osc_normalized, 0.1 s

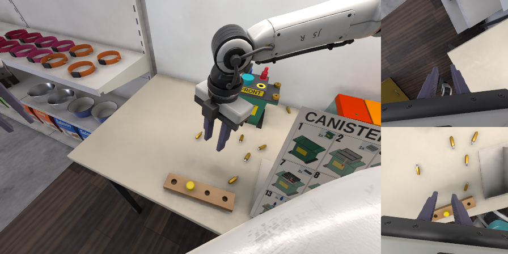R 373 -202 132, 0 0 -100, -95 -30 0, 39. L 586 273 198, 0 0 -100, 36 -93 0, 34. Base. Head -23 49. Camera 142 -31 510, 61 -26 -75, -39 -92 0

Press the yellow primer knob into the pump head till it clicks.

[-0.065, 0.117, -0.067, 0.002, 0.001, 0.037, 0.39, 0.000, 0.000, 0.000, 0.000, 0.000, 0.000, 0.47, 0.000, 0.000, 0.000, 0.000, 0.000]
